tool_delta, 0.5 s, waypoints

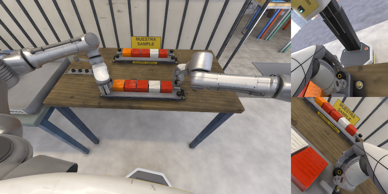R 188 491 501, 0 100 0, -16 0 99, 18, tips 16 34 134, 26 67 135, 8 69 136, -11 47 60. L -223 490 430, 0 100 0, -45 0 89, 17, tips 16 -32 134, 25 -66 135, 5 -66 135, -11 -46 61. Base. Head 11 52. Camera 1400, 0 79 62, 100 0 0

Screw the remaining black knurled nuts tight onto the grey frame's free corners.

R500502500500500501505t500497500i499504500m500504500r500500500 L500499500500500501506t500504500i500496500m500496500r500501501 B500500500
